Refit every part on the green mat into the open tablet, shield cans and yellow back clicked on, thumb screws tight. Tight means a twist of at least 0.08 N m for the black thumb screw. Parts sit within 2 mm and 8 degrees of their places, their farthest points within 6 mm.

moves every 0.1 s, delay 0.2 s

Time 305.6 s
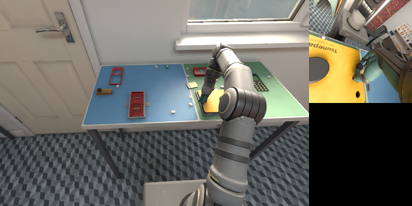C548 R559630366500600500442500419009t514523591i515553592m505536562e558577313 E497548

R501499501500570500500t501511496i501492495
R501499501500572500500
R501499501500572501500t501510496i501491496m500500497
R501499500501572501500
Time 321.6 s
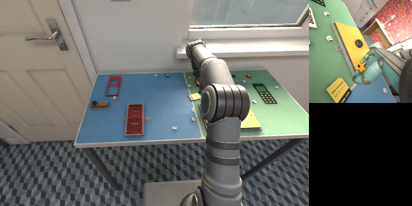C548 R557617362500600500551500414014t514521590i514558592m506536562e541562305 E497548

R446496500500471500500
R433498499500464500500
R425499499500460500500
R422499499500458500500
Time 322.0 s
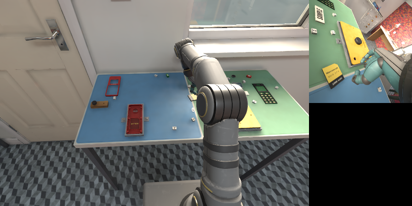C548 R546615362500600500567500426015t514520590i514559592m506536562e537559302 E497548

R422500499500458500500
R422500499500458500500
R423500499500458501500
R422499499500458501500e479505497
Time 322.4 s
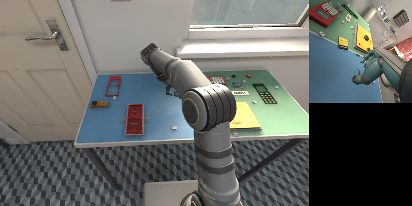C548 R521615362501600500594499465015t514520590i514559592m506536562e528557298 E497548

R423499499500457501500e479506499
R422500500500457500500
R423500500500458500500
R422500499500458500500
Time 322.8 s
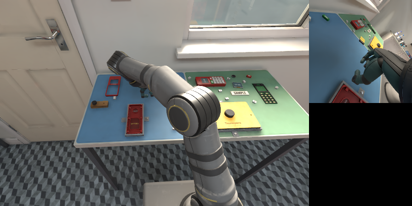C548 R495615362500600500599500514015t514520590i514559592m506536562e520558297 E497548

R423500499500458501500
R423499499500458501500
R425500499500459501500
R428500499500461501500
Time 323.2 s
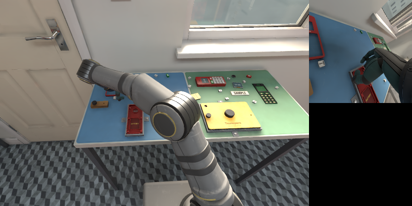C548 R468615361501600500581499559015t514520590i514559592m506536562e511562297 E497548

R438503500500466501500
R450505501500472501500
R467508501501481501500
R481509501501489501500
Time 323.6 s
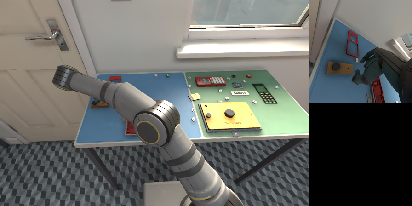C548 R444615361501600499546500589015t514520590i514559592m506536562e502569297 E497548

R492507501
hold
hold
hold
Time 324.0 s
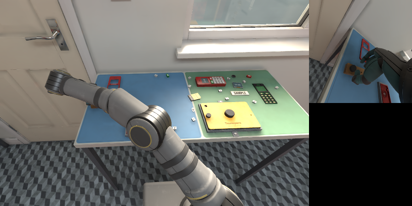C548 R435618361500600500530500595015t514520590i514559592m506536562e498573297 E497548

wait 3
R502499500
hold
R502499500
hold
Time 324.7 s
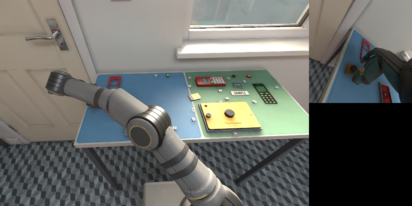C548 R435618361500600500530500595015t514520590i514559592m506536562e498573297 E497548

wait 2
R500501500
R499503500499500500500
R498505501
R499505501
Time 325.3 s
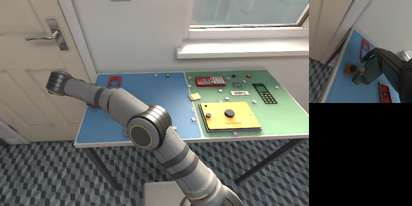C548 R435618361500600500530500595015t514520590i514559592m506536562e499573297 E497548

R499505500
R500505500
R500506500
R501506500
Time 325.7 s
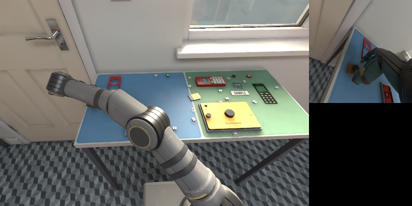C548 R434620361500600499530500595015t514520590i514559592m506536562e498574297 E497548

R501506500
R501505500
R501505501
R501504501
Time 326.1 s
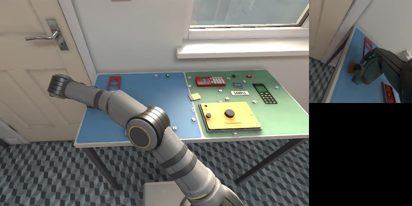C548 R434622361500600499530500595015t514520590i514559592m506536562e498574298 E497548

R501503500
hold
hold
hold
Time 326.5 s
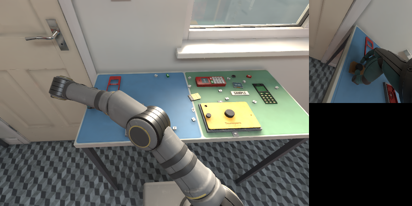C548 R434624361500600500530500595015t514520590i514559592m506536562e498575298 E497548

Rt500502500i500497500
Rt501505500i501495500
hold
Ri501495500
Ri500495500
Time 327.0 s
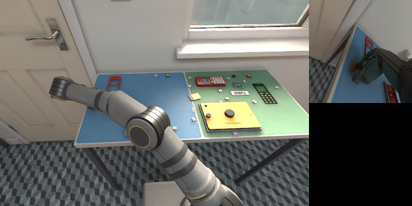C548 R434624361500600500530500595012t514522590i514556592m506536562e498575298 E497548

Rt500499500i500498499
Rt500502498i501497497m500500498
Rt500506497i501494496m500500497
hold
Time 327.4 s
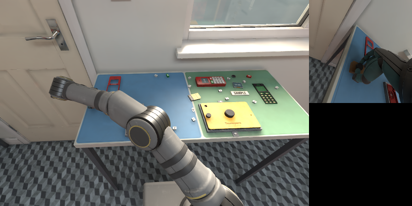C548 R434624361500600500530500595008t515523591i515553592m506536562e498575298 E497548

Rt500507498i501493498m500500497
Rm500500497
Ri501492497
Rm500500497
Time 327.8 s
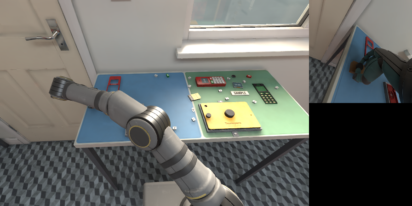C548 R434624361500600499530500595007t515525590i515553591m506536559e498575298 E497548

hold
hold
R501495500t501507497m500501498
R502489500500499500500
R506480500500497500500
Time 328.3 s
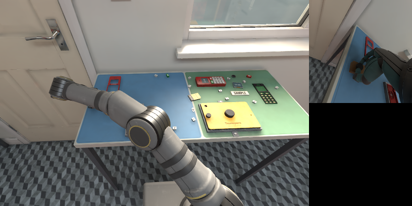C548 R434624361500600500530500595007t514525590i515552592m506536555e498575298 E497548

R514473501500494500500e518481501
R531473501500488500500
R550477501500480500500
R566485500500474500500
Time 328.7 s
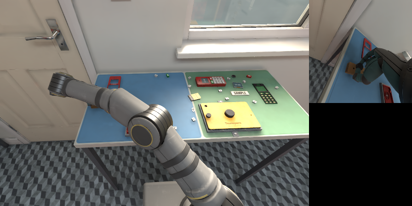C548 R435620361500600500528500596008t515525590i515552592m506537553e500572297 E497548

R576492499500470500500
R580497498500469500500
R581500497499469499500
R579501498499471499500
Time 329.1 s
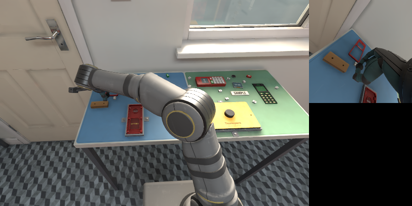C548 R454613362500600500501500600008t515525590i515552592m506537553e521554292 E497548

R576501499499472499500
R573500500500473500500
R572500501500474500500
R572499500500474500500
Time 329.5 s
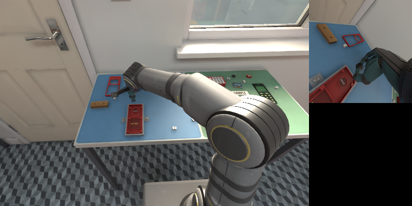C548 R480613360501600499466501594008t515525590i515552592m506537553e536545276 E497548

R575499499500473500500
R577498497501471501500
R578498496501471501500
R579498494501470501500
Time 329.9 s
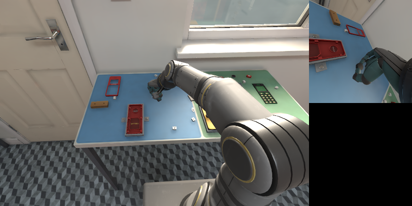C548 R505613360501600499440502580008t515525590i515552592m506537553e537543268 E497548

R580499493500471500500
R580500491500471500500e538509522
R580500490499471500500
R580500489499471500500
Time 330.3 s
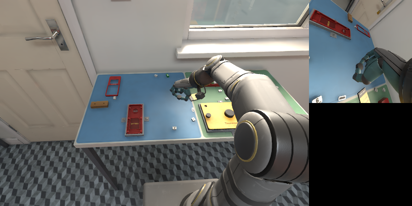C548 R531612358500600500417500556008t515525590i515552592m506537553e544544272 E497548

R580500488500471499500
R580501487500470499500
R580501486500470499500
R578501486499470499500
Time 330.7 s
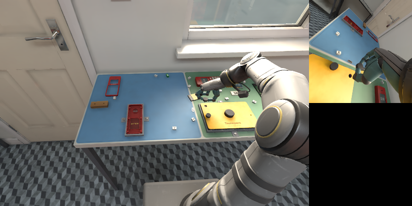C548 R554612355500600500404500530008t515525590i515552592m506537553e558549279 E497548

R577502486499471499500
R570504487499472499500
R559508489499476499500
R544512492499482499500
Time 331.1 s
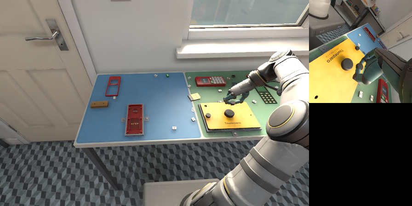C548 R584612350500600501400500491008t515525590i515552592m506537553e572559287 E497548

R527514496499489499500
R513512499500494499500
R505508500
hold
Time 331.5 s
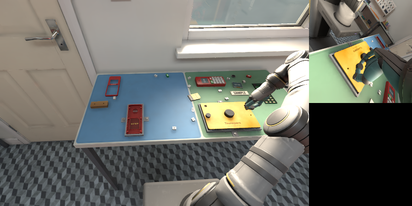C548 R601616346500600500405500468008t515525590i515552592m506537553e580571293 E497548

hold
hold
hold
hold
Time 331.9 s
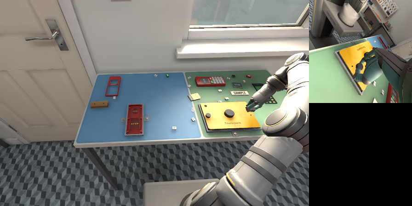C548 R602618346500600500406501466008t515525590i515552592m506537553e580572294 E497548

hold
R499500500
R498500500
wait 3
R500500498500496501500
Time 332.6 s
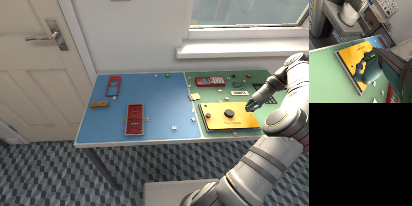C548 R602618346501600500406501466008t515525590i515552592m506537553e580571294 E497548

R501501495500491501500
R501503493500488501500
R501504493500488500500e495497503
R501504495499491500500
R501503497
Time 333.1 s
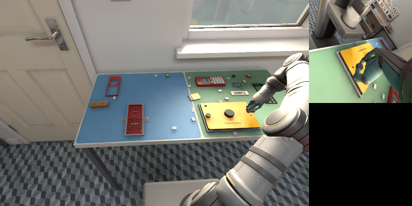C548 R602618345500600501409500459008t515525590i515552592m506537553e580571294 E497548

R500503500t500507498i502491496m500501499
R500503500
R500504500
R500503500
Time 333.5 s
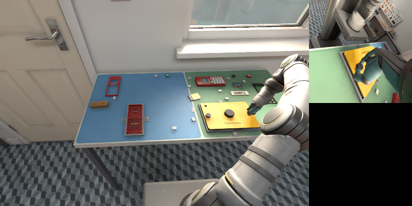C548 R602620343499600500412499452008t515525590i515552592m506538553e579571295 E497548

R500502500
hold
hold
hold
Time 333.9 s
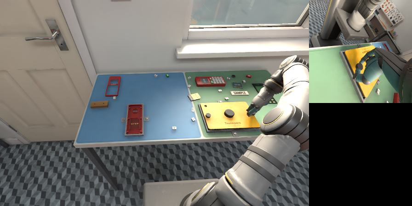C548 R602621343500600500412499452008t514525590i516552592m506538552e579571295 E497548

R500501500t500509496i501490494
R500502500
R500502500t501511496i502489494
R500502500500505500500
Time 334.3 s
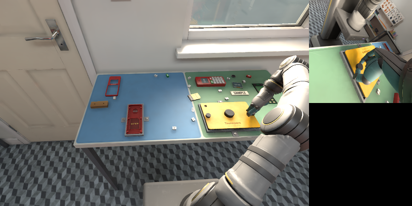C548 R602621343500600500412499452008t514525590i515552592m506538552e579571295 E497548

R500502501500524500500
R500501501500546500500
R501501501500563500500
R501501501500570500500
